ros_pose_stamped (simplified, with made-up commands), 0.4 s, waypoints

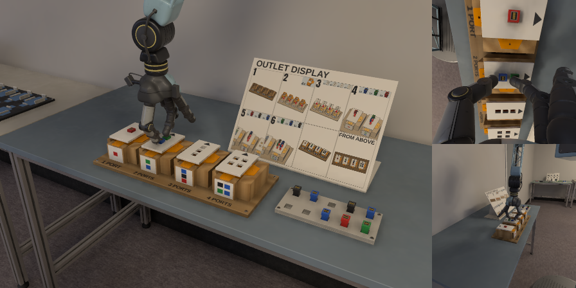R 501 -19 109, 4 4 -100, 97 22 5, 23, tips 0 -24 176, 30 110 169, 0 22 178, -30 112 167. Camera -120 -791 577, 66 60 -46, 68 -74 1
pose: {position: {x: 0.5008, y: -0.0189, z: 0.1088}, orientation: {x: 0.623, y: 0.782, z: 0.028, w: 0.006}}
gripper: {position: 0.0228}
thumb: {thumb_x: 0.0000, thumb_y: -0.0243, thumb_z: 0.1756}
index: {index_x: 0.0303, index_y: 0.1103, index_z: 0.1687}
middle: {middle_x: 0.0000, middle_y: 0.0218, middle_z: 0.1776}
ring: {ring_x: -0.0303, ring_y: 0.1123, ring_z: 0.1672}

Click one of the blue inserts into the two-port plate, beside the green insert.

pose: {position: {x: 0.4879, y: -0.0208, z: 0.1156}, orientation: {x: 0.623, y: 0.782, z: 0.023, w: 0.012}}
gripper: {position: 0.0282}
thumb: {thumb_x: 0.0000, thumb_y: -0.0270, thumb_z: 0.1755}
index: {index_x: 0.0303, index_y: 0.1205, index_z: 0.1608}
middle: {middle_x: 0.0000, middle_y: 0.0247, middle_z: 0.1775}
ring: {ring_x: -0.0303, ring_y: 0.1256, ring_z: 0.1560}
